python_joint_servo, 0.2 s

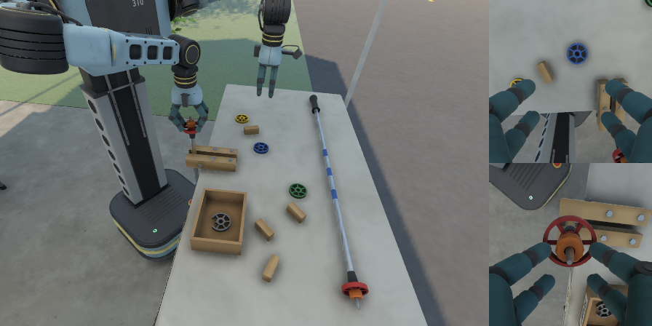R joints 100 16 -107 113 -86 74 -129, 344 8 930, 0 0 -100, 72 69 0, 35, tips 19 -26 131, 19 26 131, -19 25 131, -19 -25 131. L joints 122 58 -121 112 -76 81 -10, 443 250 1009, 0 0 -100, 52 -85 0, 67, tips 19 41 131, 19 -42 131, -19 -41 131, -19 41 131. Torso joints 707. Base. Camera 881 -393 1399, -45 57 -69, 75 66 6
right.servo_j([1.749, 0.283, -1.860, 1.974, -1.507, 1.287, -2.245])
right.gripper.move(0.035)
right.move_thumb(0.019, -0.026, 0.131)
right.move_index(0.019, 0.026, 0.131)
right.move_middle(-0.019, 0.025, 0.131)
right.move_ring(-0.019, -0.025, 0.131)
left.servo_j([2.130, 1.010, -2.114, 1.950, -1.324, 1.415, -0.177])
left.gripper.move(0.067)
left.move_thumb(0.019, 0.041, 0.131)
left.move_index(0.019, -0.042, 0.131)
left.move_middle(-0.019, -0.041, 0.131)
left.move_ring(-0.019, 0.041, 0.131)
torso.move(0.707)
base.move(0.000, 0.000, 0.000)

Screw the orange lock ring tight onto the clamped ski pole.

right.servo_j([1.749, 0.283, -1.861, 1.977, -1.508, 1.286, -2.233])
right.gripper.move(0.023)
right.move_thumb(0.019, -0.017, 0.131)
right.move_index(0.019, 0.017, 0.131)
right.move_middle(-0.019, 0.016, 0.131)
right.move_ring(-0.019, -0.017, 0.131)
